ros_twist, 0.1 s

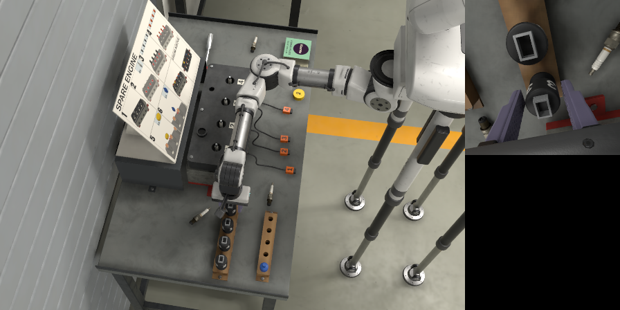R 650 319 63, 0 1 -100, 100 0 0, 46. Base. Camera 530 1017 1681, 8 -48 -87, -99 -16 0

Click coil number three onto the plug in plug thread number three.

twist: {linear: {x: 0.000, y: 0.000, z: 0.000}, angular: {x: 0.00, y: 0.00, z: 0.00}}
gripper: {position: 0.006}
cmd_vel: {linear: {x: 0.000, y: 0.000}, angular: {z: 0.00}}
